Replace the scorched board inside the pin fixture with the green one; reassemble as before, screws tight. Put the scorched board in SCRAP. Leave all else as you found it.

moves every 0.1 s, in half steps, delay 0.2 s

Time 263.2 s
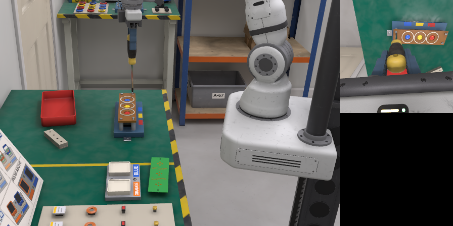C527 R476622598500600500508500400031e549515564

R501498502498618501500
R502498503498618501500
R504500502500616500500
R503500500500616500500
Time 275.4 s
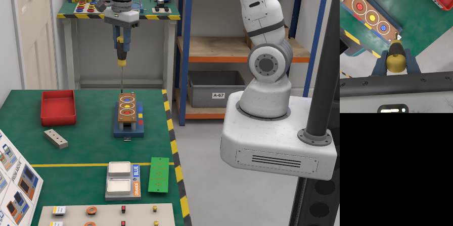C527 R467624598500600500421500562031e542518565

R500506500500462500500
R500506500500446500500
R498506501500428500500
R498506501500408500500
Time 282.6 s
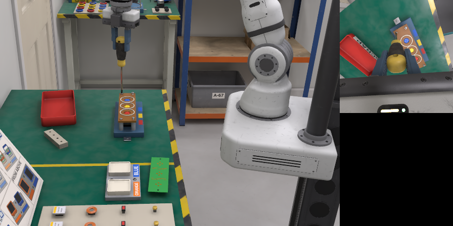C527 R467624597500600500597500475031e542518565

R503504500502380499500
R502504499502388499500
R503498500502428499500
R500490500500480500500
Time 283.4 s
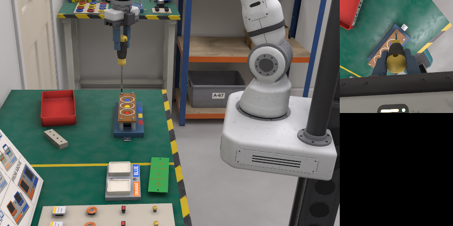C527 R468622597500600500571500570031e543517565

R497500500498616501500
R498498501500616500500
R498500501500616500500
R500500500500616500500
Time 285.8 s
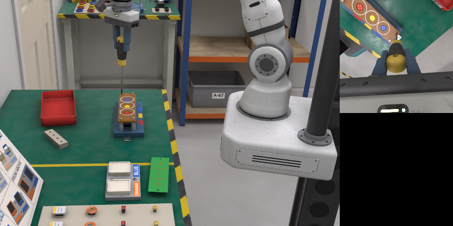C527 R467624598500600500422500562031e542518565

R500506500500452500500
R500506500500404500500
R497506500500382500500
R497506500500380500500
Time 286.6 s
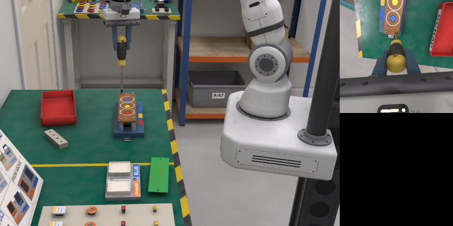C527 R467624598500600500409500459031e542518565

R499504498500380500500
R500504497500382500500
R500504497500382500500
R500504497500380500500
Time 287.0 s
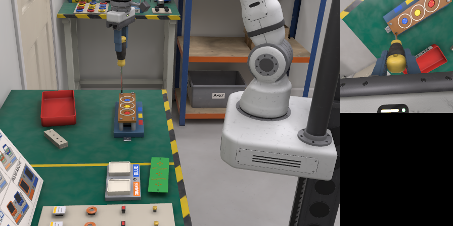C527 R467624598500600500471500404031e542518565

R500504497500380500500
R500504497502380499500
R500504497502382499500
R502504499499382498500
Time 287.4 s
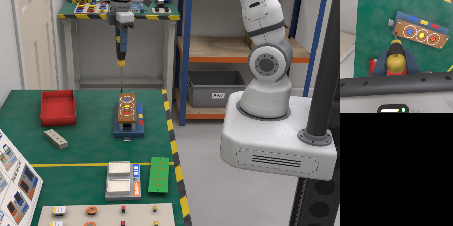C527 R467624597500600500554500416031e542518565

R503504500499380498500
R502504499500380500500
R502504499502382499500
R502504499502382499500
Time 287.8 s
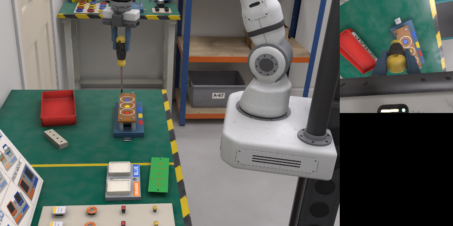C527 R467624597500600500599500486031e542518565

R503504500500380500500
R503504500500388500500
R501496502500428500500
R500490500500480500500
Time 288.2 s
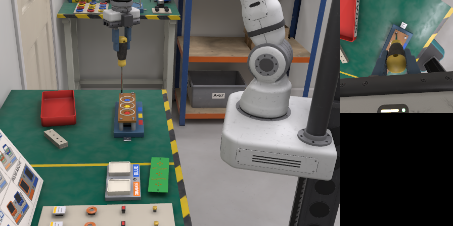C527 R467624597500600500576500565031e542518565

R500488500500542500500
R502492499500590500500
R499498498500612500500
R497500500499616498500
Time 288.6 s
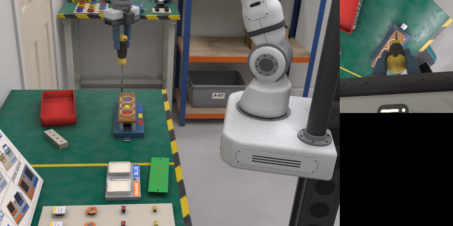C527 R468622597500600500577500563031e543517565

R497500500497616500500
R500500500498616501500
R500500500500616500500
R500498500500616500500
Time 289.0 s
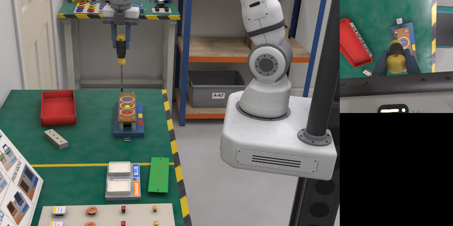C527 R467622597500600499599500483031e542518565

R498500501500616500500
R498500501500616500500
R498498501500618500500
R500498500498618501500
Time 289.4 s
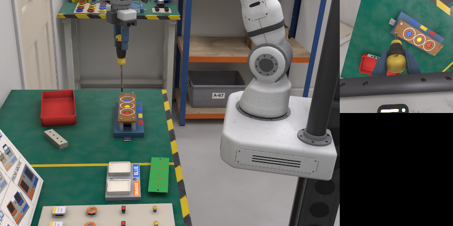C527 R467622597500600500552500415031e542518565

R501500502498616501500
R501500502498616501500
R501500502500616500500
R501498502500616500500
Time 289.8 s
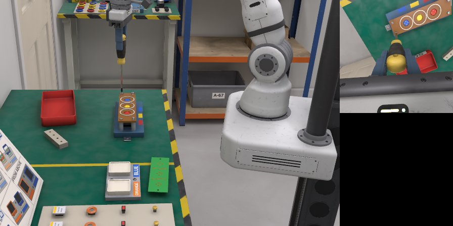C527 R467622597500600500469500405031e542518565

R501498502498618501500
R501500502498618501500
R503500500498616501500
R502500499498616501500
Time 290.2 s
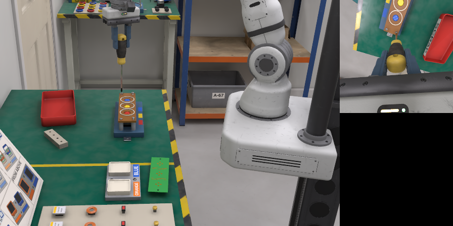C527 R467622598500600500408500462031e542518565

R502500499500616500500
R500504500500610500500
R500508500500570500500
R500512500
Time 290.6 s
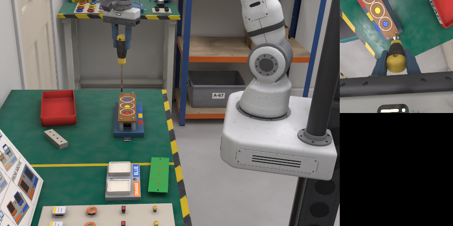C527 R467623598500600500410500544031e543517565

R500508500500504500500
hold
hold
R500506500500452500500
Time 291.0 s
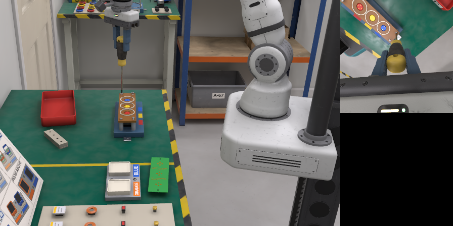C527 R467624598500600500422500562031e542518565

R500506500500404500500
R498506501500382500500
R497506500500380500500
R499506498500382500500
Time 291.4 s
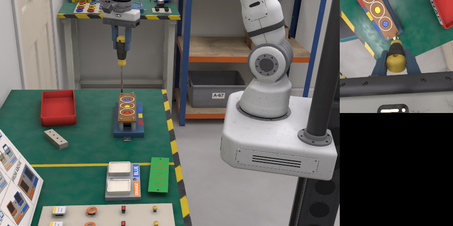C527 R467624598500600500403500523031e542518565

R499506498500382500500
R499506498500380500500
R499506498500380500500
R499504498500382500500
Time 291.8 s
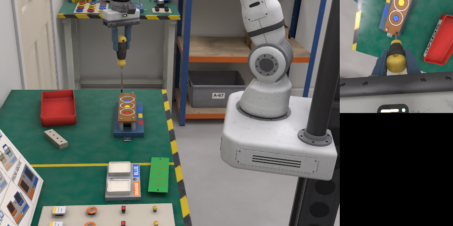C527 R467624598500600500419500441031e542518565

R500504497500382500500
R500504497500380500500
R500504497500380500500
R500504497500382500500
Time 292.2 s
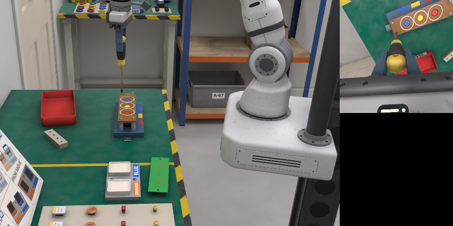C527 R467624597500600500492500400031e542518565

R500504497502382499500
R500504497502380499500
R502504499500380500500
R502504499499380498500
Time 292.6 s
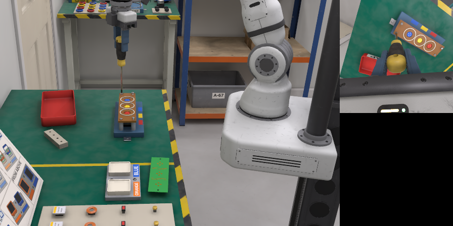C527 R467624597500600501570501429031e542518565

R502504499502382499500
R502504499502382499500
R503504500500380500500
R503504500500380500500
